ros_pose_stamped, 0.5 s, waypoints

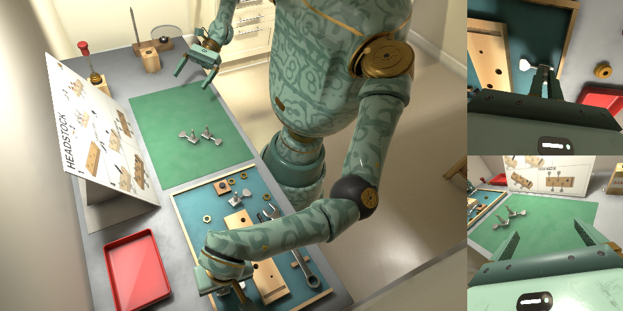R 394 -209 85, 77 50 -40, 54 -84 0, 110. L 560 448 44, 0 1 -100, 100 -9 0, 11. Base. Camera 642 603 751, -29 -54 -79, -90 42 5
right_pose: {position: {x: 0.3940, y: -0.2090, z: 0.0853}, orientation: {x: -0.804, y: -0.237, z: -0.523, w: 0.155}}
right_gripper: {position: 0.1100}
left_pose: {position: {x: 0.5604, y: 0.4479, z: 0.0441}, orientation: {x: -0.739, y: -0.673, z: -0.003, w: 0.002}}
left_gripper: {position: 0.0110}
base: {forward: 0.0000, left: 0.0000, turn_left: 0.000}

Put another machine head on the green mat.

right_pose: {position: {x: 0.3939, y: -0.2090, z: 0.0853}, orientation: {x: -0.804, y: -0.237, z: -0.523, w: 0.155}}
left_pose: {position: {x: 0.5594, y: 0.4441, z: 0.0950}, orientation: {x: -0.739, y: -0.673, z: -0.003, w: 0.002}}
left_gripper: {position: 0.0000}
